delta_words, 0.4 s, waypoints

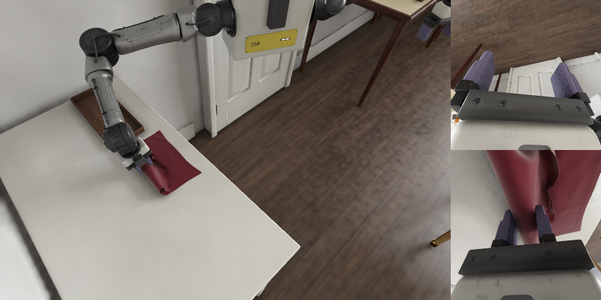R -290 812 551, 13 98 13, 75 -18 63, 31. L 742 546 928, 0 100 0, -96 0 -27, 94. Base. Camera 860, 0 80 60, 100 0 0

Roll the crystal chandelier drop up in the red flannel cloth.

R right 14 up 20 away 13 tipnear 26 ccw 1 tipleft 31 close 31 L right 0 B500500500
